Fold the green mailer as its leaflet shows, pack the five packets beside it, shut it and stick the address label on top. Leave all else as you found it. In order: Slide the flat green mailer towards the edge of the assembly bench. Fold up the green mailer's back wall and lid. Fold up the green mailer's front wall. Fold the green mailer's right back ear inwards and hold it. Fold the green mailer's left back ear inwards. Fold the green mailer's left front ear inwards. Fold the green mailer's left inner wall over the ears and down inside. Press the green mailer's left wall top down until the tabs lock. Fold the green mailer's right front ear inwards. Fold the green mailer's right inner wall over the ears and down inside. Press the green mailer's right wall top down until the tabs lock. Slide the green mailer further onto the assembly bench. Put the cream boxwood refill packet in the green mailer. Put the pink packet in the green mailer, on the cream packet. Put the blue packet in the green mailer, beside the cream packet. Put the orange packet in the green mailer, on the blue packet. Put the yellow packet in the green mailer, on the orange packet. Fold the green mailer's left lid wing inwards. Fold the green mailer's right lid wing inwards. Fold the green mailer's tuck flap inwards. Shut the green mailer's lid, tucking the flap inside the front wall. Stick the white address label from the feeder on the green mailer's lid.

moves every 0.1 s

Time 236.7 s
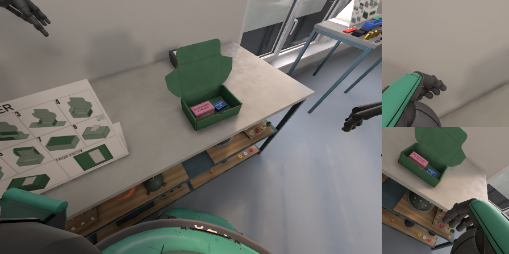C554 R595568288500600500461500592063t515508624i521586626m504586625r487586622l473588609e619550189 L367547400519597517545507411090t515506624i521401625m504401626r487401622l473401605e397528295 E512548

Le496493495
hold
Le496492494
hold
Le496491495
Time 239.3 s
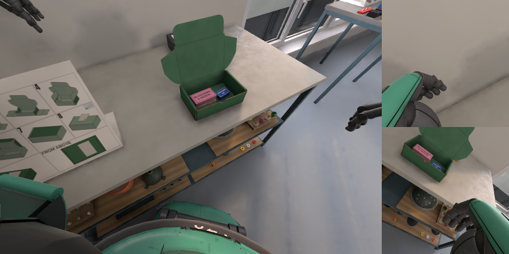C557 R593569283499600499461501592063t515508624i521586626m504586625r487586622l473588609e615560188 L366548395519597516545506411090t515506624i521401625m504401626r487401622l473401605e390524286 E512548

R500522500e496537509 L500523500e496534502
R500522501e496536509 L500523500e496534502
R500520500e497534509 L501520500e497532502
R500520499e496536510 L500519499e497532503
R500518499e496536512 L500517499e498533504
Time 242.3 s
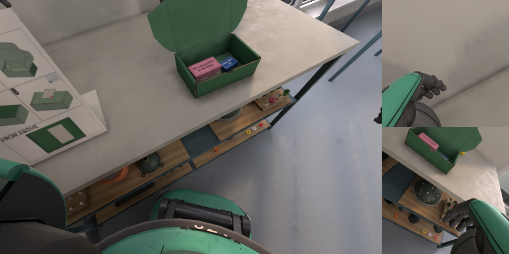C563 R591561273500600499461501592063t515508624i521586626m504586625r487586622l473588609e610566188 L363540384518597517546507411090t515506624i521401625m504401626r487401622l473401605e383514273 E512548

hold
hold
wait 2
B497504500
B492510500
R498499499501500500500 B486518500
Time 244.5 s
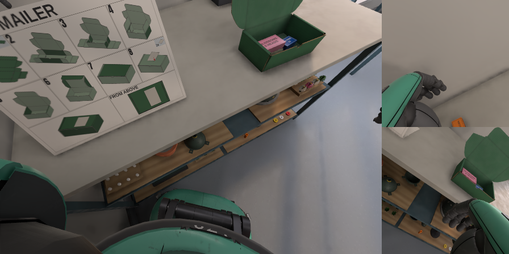C563 R591561273500600500461500592063t515508624i521586626m504586625r487586622l473588609e611567188 L363540384519597517546507411090t515506624i521401625m504401626r487401622l473401605e384513273 E512548

hold
hold
hold
hold
hold
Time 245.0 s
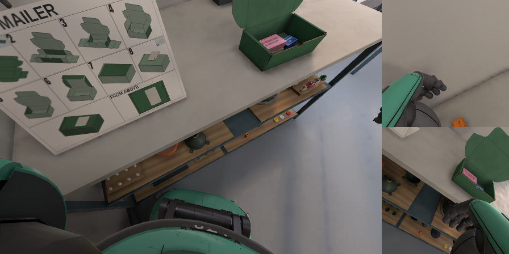C563 R591561273500600500461500592063t515508624i521586626m504586625r487586622l473588609e610566188 L363540384519597517546507411090t515506624i521401625m504401626r487401622l473401605e384513273 E512548

hold
hold
L495506505502501501500
L489514511503501502500
L486524512503501502500
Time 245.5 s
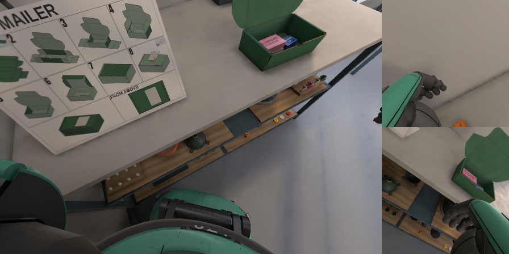C563 R591561273500600500461500592063t515508624i521586626m504586625r487586622l473588609e610566188 L361542386517597519545509411090t515506624i521401625m504401626r487401622l473401605e384514275 E512548

L487531511503501501500
L488537506
L490539501501500501500
L491540499
L493538499
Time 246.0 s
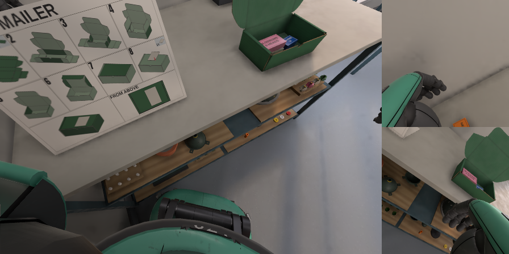C563 R591561273500600500461500592063t515508624i521586626m504586625r487586622l473588609e610566188 L355561389516596521544512411090t515506624i521401625m504401626r487401622l473401605e385520277 E512548

L494532499
L495523499
L497511500
L500503500
hold
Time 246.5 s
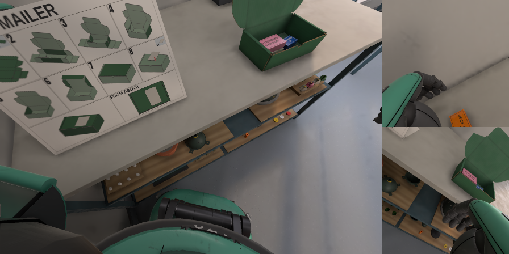C563 R591561273500600500461500592063t515508624i521586626m504586625r487586622l473588609e610566188 L354572389517596521544512411090t515506624i521401625m504401626r487401622l473401605e385524278 E512548

L500500499
L500501500
L500508500
L501516500
L502523500e501504502
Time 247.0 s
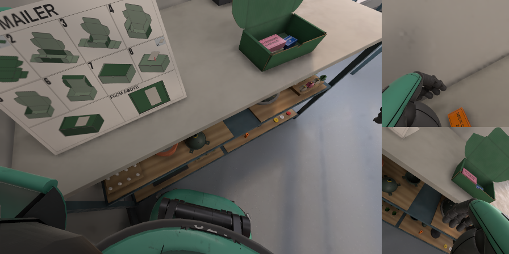C563 R591561273500600500461500592063t515508624i521586626m504586625r487586622l473588609e610566188 L354575389516596521544512411090t515506624i521401625m504401626r487401622l473401605e385525278 E512548

L502527500t500499500r500501500l500501500
L501526500t500495501i500502501m500501500
L500524499t500498500i500502500m500502500r500502500l500501501
L500518499t500497501m500501500
L500513500t500492501i500504500m500502500
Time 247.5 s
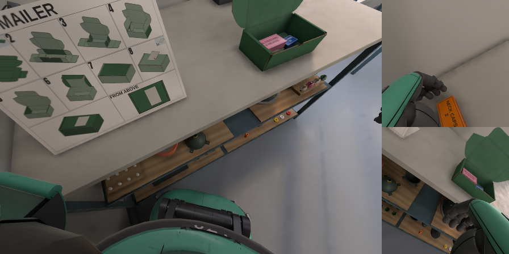C563 R591561273500600500461500592063t515508624i521586626m504586625r487586622l473588609e610566188 L354588389517596521544512411085t515503625i521404626m504402626r487403621l473402606e386529279 E512548

L500506500t500500499i500500499l499498499
Lt500497500i500501500l499500500
Lt500505499i500498500l500499500
Lt500499500i500503500m500502500r500503500l500499499
Lt500498500i500505500m500505500r500505500l500501501
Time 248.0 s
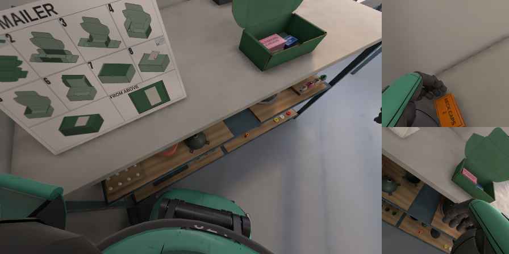C563 R591561273500600500461500592063t515508624i521586626m504586625r487586622l473588609e610566188 L354590389517596521544512411082t515501625i521404626m504404625r487403621l472401605e387529280 E512548

Li500504500r500505500l500505502
Lt500497500i500505500m500505500r500505500l500505502
Li500505500m500505500r500505500l500502501
Lt500498500m500505500r500505500l500503501
Lt500498500i500505500m500505500r500505500l500508502
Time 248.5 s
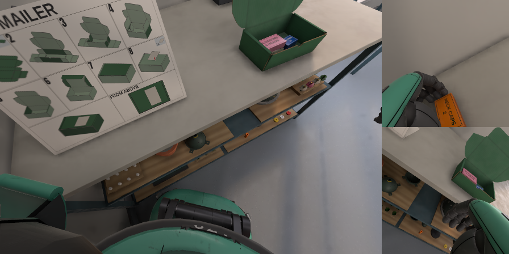C563 R591561273500600500461500592063t515508624i521586626m504586625r487586622l473588609e610566188 L354589389517596521544512411069t515496625i521413625m504412625r488412621l472406608e387529280 E512548

Lt500498500i500505500m500505500r500505500l500504501
Lt500498500i500505500m500505500r500505500l500506501
Lt500498500i500505500m500505500r500505500l500506500
L500499500t500502500i500499500m500505500r500505500
L500495500t500501500i501500500m500500499r500505500l500505500
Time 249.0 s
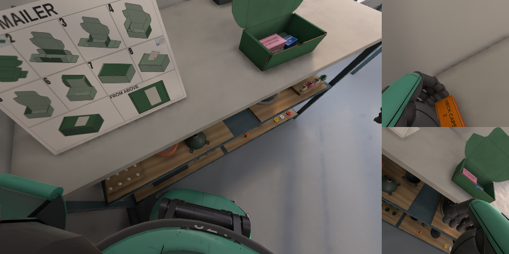C563 R591561273500600500461500592063t515508624i521586626m504586625r487586622l473588609e610566188 L354589389517596521544512411063t515496625i521418626m504418626r488419621l473418609e387529280 E512548

L500489500t500493500i500503500m500500499l500503500
L500477500t500484500i500507500m500501500
L500467500t501482499i499509499m500505499
L501456500i500509499m500506499
L504450500t501485499i500512499m500509499r500502500l500502500e497481495
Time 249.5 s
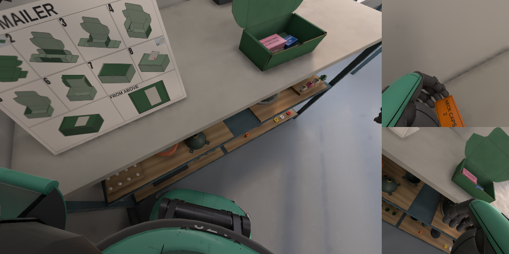C563 R591561273500600500461500592063t515508624i521586626m504586625r487586622l473588609e610566188 L354576389516596521544512411060t515493625i521418625m504418625r488422621l473420609e385525278 E512548

L507446501t501484499r500503500
L509446501r500502500
L510447501i499510499m500507499
L512447500
L514448499
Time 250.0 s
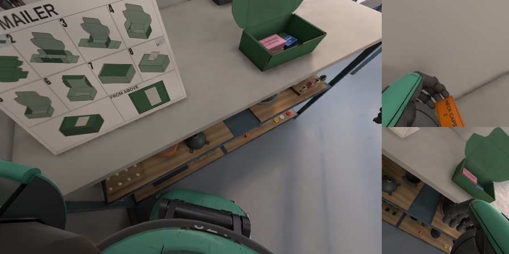C563 R591561273500600500461500592063t515508624i521586626m504586625r487586622l473588609e610566188 L359548389516596521544512411060t515494625i521419626m504419625r487424622l473422609e385516277 E512548

L515448497e505480500
L517449495
L518449493
L520451491
L521453491
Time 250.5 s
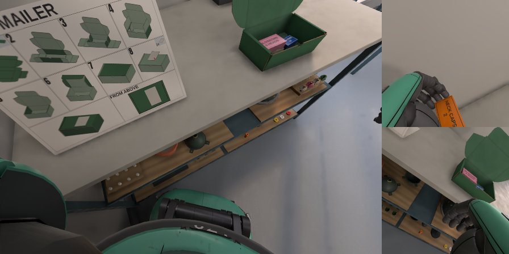C563 R591561273500600500461500592063t515508624i521586626m504586625r487586622l473588609e610566188 L368522386516596522544513411060t515494625i521419625m504419625r487424622l473422609e387507276 E512548

L518462492
L513473493
L507486496t499483499i500510499
hold
hold
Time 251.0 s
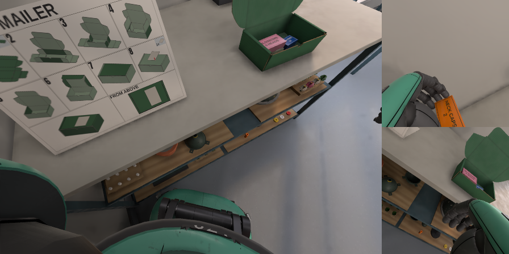C563 R591561273500600500461500592063t515508624i521586626m504586625r487586622l473588609e610566188 L373510383516596521544513411060t515494625i521419626m504419625r487424622l473422609e389503275 E512548

L500500500
hold
hold
L500500499
L499500499
hold
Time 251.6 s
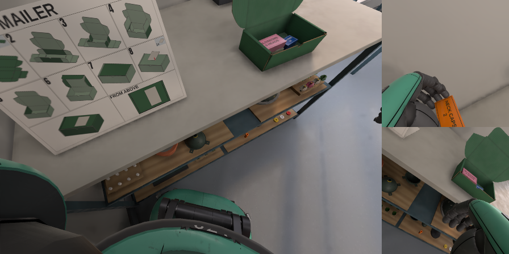C563 R591561273500600500461500592063t515508624i521586626m504586625r487586622l473588609e610566188 L373510383516596521544512411060t515494625i521419626m504419625r487424622l473422609e388503275 E512548

hold
hold
B501498500
B506492501
B514483502
L504499502500500500500 B522474502
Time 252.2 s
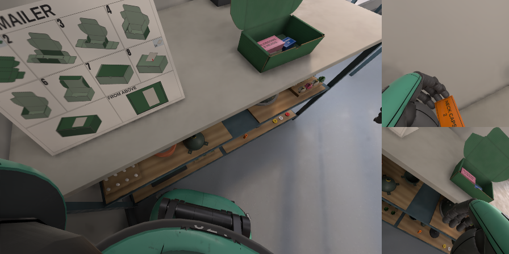C563 R591560273501600501461500592063t515508624i521586626m504586625r487586622l473588609e611567189 L373510383516596522544512411060t514494625i521419626m504419625r487424622l473422609e390503276 E512548

Lt501483499 B528466502
B533459503
B536454504
L500499499 B539451504
B540450504
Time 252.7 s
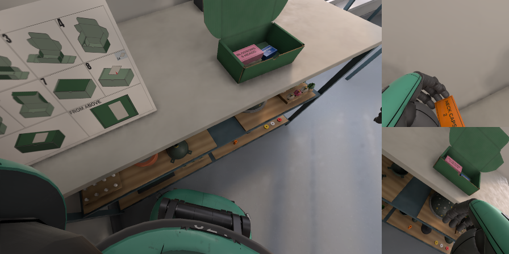C563 R591561273500600500461500592063t515508624i521586626m504586625r487586622l473588609e613566190 L373510383516596521544512411060t515494625i521419626m504419625r487424622l473422609e392503277 E512548

B540450504
B538452504
B535456504
B531462503
B525470502
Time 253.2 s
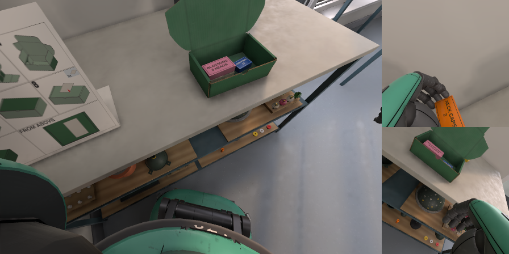C563 R591561273500600500461500592063t514508624i521586626m504586625r487586622l473588609e609566188 L373509383516596521544512411060t515494625i521419626m504419625r487424622l473422609e388503275 E512548

B517478502
B510488501
B504494502
B504492509
B507483522
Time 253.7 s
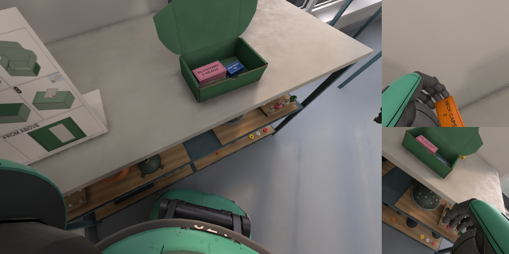C563 R591561273500600500461500592063t515508624i521586626m504586625r487586622l473588609e611566188 L373510383516596521544512411060t515494625i521419626m504419625r487424622l473422609e389503275 E512548

B511474534
B515465545
B520457555
B523451564
B525446571
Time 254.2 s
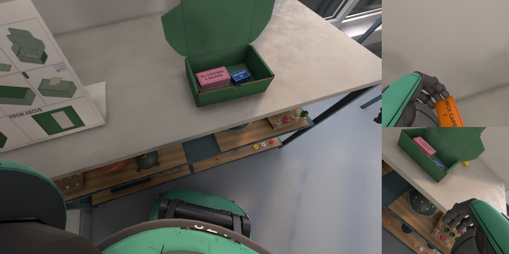C563 R591561273500600500461500592063t515508624i521586626m504586625r487586622l473588609e610566188 L373510383516596522544512411060t515494625i521419626m504419625r487424622l473422609e389503275 E512548

B528442576
B530439580
B530438581
B530439580
B529441577
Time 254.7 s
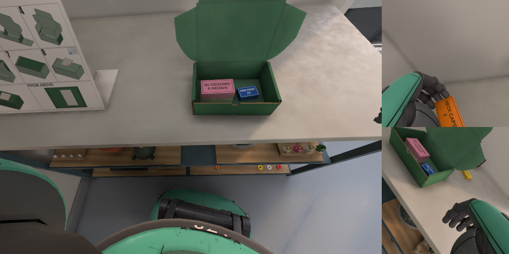C563 R591561273500600500461500592063t515508624i521586626m504586625r487586622l473588609e610566189 L373509383516596522544513411060t515494625i521419626m504419625r487424622l473422609e388503275 E512548

B527444573
B524449566
B521456558
B517463548
B512471537
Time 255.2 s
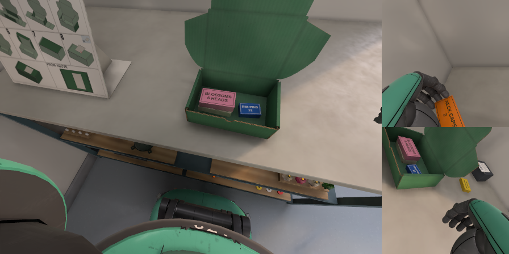C563 R591561273500600500461500592063t515508624i521586626m504586625r487586622l473588609e609566188 L373509383516596522544513411060t515494625i521419626m504419625r487424622l473422609e388503275 E512548

B508480525
B504490513
Lt502483499m501507498
hold
hold
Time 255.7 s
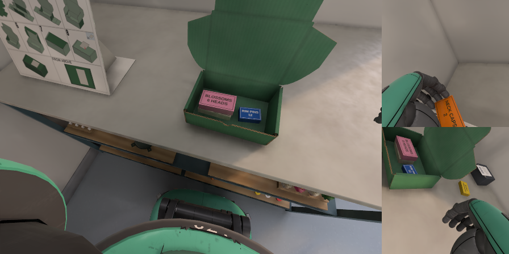C563 R591561273500600500461500592063t515508624i521586626m504586625r487586622l473588609e610566188 L373510383516596521544512411060t516494625i521419626m504419625r487424621l473422609e389503275 E512548

hold
hold
hold
hold
hold
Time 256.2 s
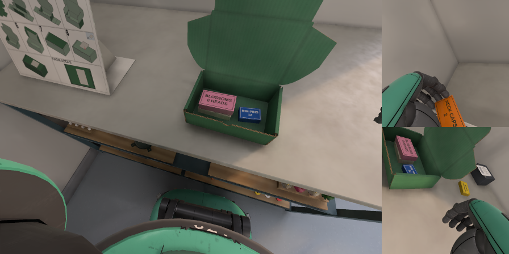C563 R591561273500600500461500592063t515508624i521586626m504586625r487586622l473588609e610566188 L373510383516596521544512411060t516494625i521419626m504419625r487424621l473422609e388503275 E512548

R500501500 L500501500
Re498497497 Le499497498
Re496494494 Le498494497
Re493491492 Lt499483499e497490495
R500501499e492489490 Le496489494
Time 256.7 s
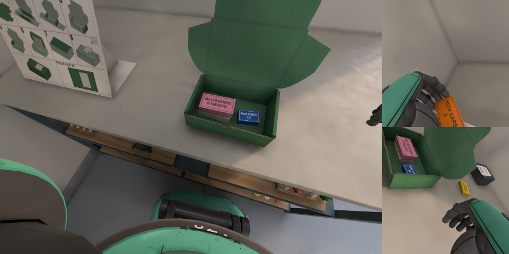C562 R591565275500600500461500592063t515508624i521586626m504586625r487586622l473588609e609568188 L374514385516596521544512411060t516494625i521419626m504419625r487424621l473422609e388505276 E512548

Re491487488 L500501500e496486493
Re491485488 Le496485493
Re491484488 L500501500e496484493
Re491484488 Le497484494
R500500499e491484489 Le497484494
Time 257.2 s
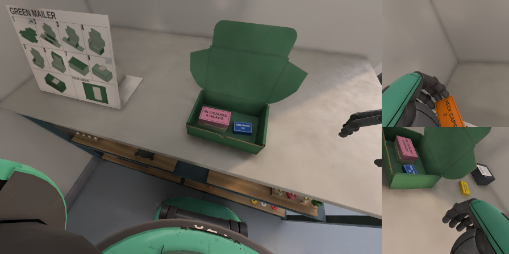C559 R593578280500600500461500592063t515508624i521586626m504586625r487586622l473588609e606573187 L375527391516596521543512411060t515494625i521419626m504419625r487424621l473422609e387510278 E512548

Re492483489 L500500500e498483494
R500500499e493484491 L500499500e498485495
Re494487493 Le498487496
Re495490495 L500499499e499490497
R500499500e497492496 Le499492498
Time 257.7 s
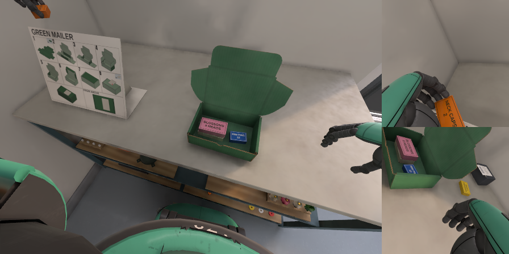C556 R594589284500600500462500592063t515508624i521586626m504586625r487586622l473588609e603577188 L376538396517596521543512411060t515494625i521419626m504419625r487424621l473422609e388513281 E512548

Re498495498
hold
R500499500 Lt501483499
hold
hold
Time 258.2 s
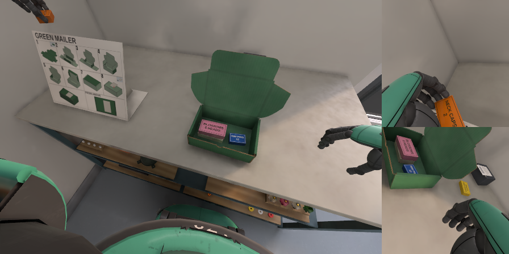C556 R594591285500600500462500592063t515508624i521586626m504586625r487586622l473588609e603577188 L377540396517596521543512411060t515494625i521419626m504419625r487424621l473422609e388514281 E512548

hold
hold
L500499500e499508501
Le499511503
Le499511503
Le499512503
